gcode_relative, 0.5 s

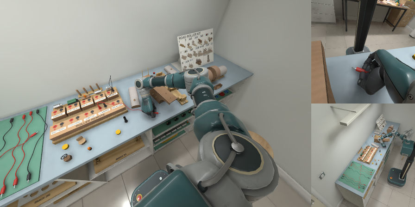R 424 -266 800, -27 -30 -91, -75 66 0, 0, tips 18 36 106, 19 57 107, 7 43 64, -10 41 57, -21 40 52. Base. Head -36 52. Camera 116 -48 1396, 50 -36 -79, -58 -81 0

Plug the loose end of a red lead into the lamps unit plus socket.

G91 G1 X29.0 Y35.0 Z70.9 A-1.3 B-10.0 C-9.8 S0.6
M100 (thumb) -0.4 -3.6 1.4
M100 (index) -1.0 3.8 1.8
M100 (middle) 0.0 0.8 0.7
M100 (ring) -0.1 1.8 0.5
M100 (little) -0.5 1.2 -0.1
